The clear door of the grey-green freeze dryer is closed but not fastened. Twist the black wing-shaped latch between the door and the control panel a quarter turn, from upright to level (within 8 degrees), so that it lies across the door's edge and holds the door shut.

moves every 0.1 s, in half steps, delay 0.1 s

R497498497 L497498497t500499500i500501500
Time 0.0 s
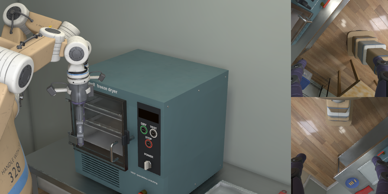C522 R453653562500600500490500600126t500426646i500574647e421591511 L442679656500600500509500400126t500575646i500426647e388598670

L500502497497496500500t500488500i500512500
L506508497492492497500
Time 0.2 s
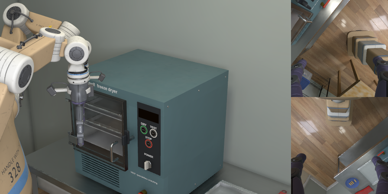C522 R454653562500600500490500600126t500426646i500574647e421591511 L442680656500600500510499400126t500574646i500427647e388598670

L513516499486486494500t500489500i500511500
L518526502479478492500t500493500i500511500
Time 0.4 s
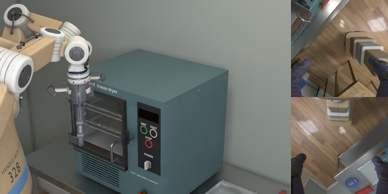C522 R454653562500600500490500600126t500426646i500574647e421591511 L443681656502600496513496401110t500564646i500437647e389600671

L521530502475474491500t500494500i500511500
L521532502472474491500t500495500i500511500
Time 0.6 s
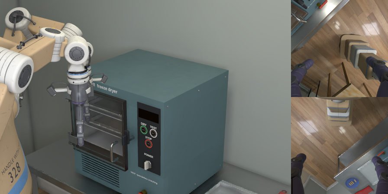C522 R454653562500600500490500600126t500426646i500574647e421591511 L446685656506599485524484404098t500559647i500444647e388607677

L523532501472474491500t500494500i500511500
L523532501471472489500t500493500i500511500
